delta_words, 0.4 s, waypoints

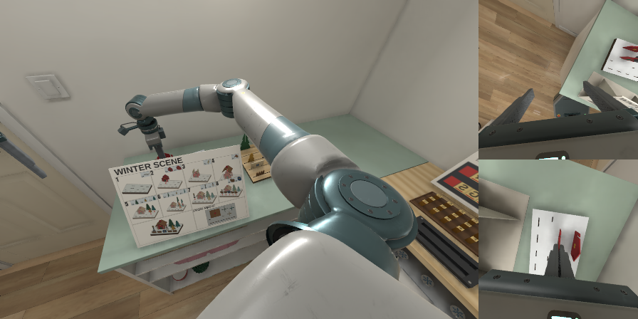R -347 527 535, 0 100 0, -45 0 89, 2. L -568 326 227, 0 100 -1, 61 0 79, 128. Base. Head -47 44. Camera 634, 0 70 72, 100 0 0

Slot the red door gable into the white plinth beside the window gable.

R right 1 down 12 close 2 L right 0 B500500500 E501500
